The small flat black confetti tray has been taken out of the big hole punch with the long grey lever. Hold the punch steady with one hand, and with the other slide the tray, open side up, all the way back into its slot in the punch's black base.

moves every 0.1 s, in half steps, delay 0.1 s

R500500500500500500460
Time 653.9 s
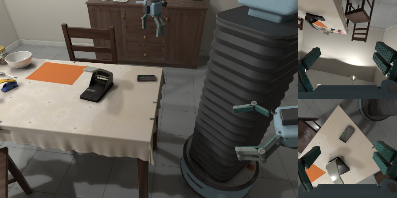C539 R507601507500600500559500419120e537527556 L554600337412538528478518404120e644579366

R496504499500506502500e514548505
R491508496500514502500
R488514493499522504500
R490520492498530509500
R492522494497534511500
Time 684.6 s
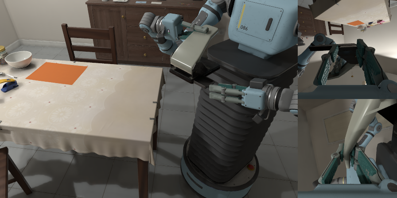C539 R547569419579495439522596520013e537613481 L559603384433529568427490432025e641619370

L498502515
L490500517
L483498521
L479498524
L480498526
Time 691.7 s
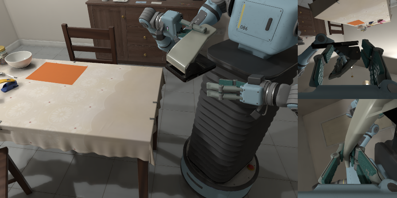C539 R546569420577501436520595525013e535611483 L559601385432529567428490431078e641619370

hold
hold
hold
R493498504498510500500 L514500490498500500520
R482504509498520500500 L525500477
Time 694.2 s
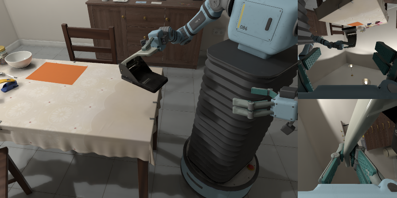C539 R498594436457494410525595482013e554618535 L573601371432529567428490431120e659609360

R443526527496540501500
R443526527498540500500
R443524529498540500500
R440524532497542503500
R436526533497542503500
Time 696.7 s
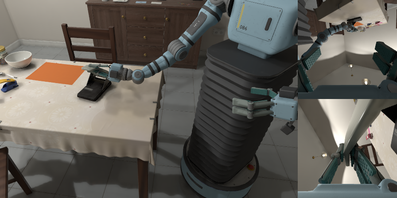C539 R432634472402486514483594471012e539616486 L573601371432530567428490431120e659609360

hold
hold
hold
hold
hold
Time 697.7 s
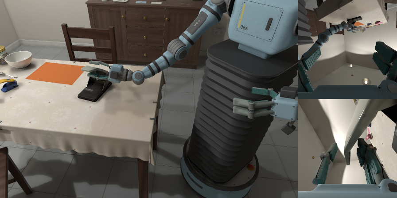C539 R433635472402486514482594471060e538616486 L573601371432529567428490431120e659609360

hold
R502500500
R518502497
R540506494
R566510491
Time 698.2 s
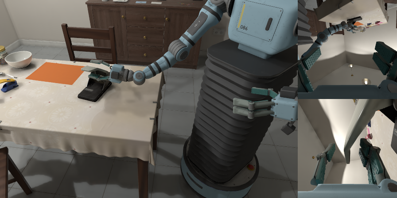C539 R435635472402486514483594471060e540617486 L573601371432529567428490431120e659609360

R582510489
R590510489
R588510490
R574510491
R556508494
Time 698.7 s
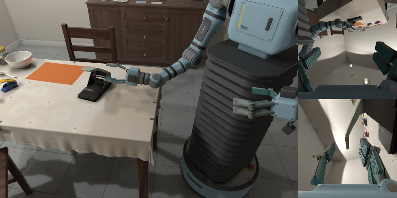C539 R457638469402487514483594471060e562631493 L573601371432529567428490431120e659609360

R528502497
hold
R500500502
hold
hold
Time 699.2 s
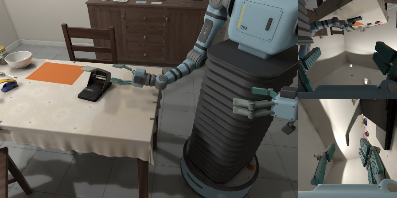C539 R461639468402486514482594471060e565632493 L573601371432529567428490431120e659609360

hold
hold
hold
hold
hold
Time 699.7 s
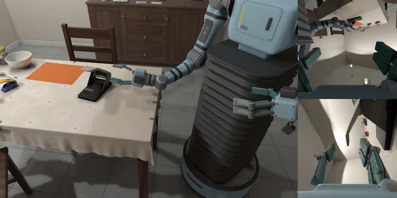C539 R461639468402486514482594471060e565632493 L573601371432529567428490431120e659609360

hold
hold
hold
hold
hold
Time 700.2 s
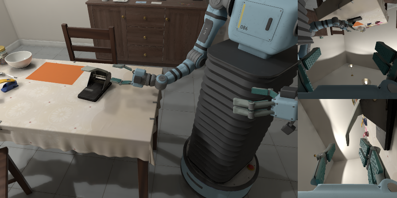C539 R461639468402486514482594471060e565632493 L573601371432529567428490431120e659609360

done
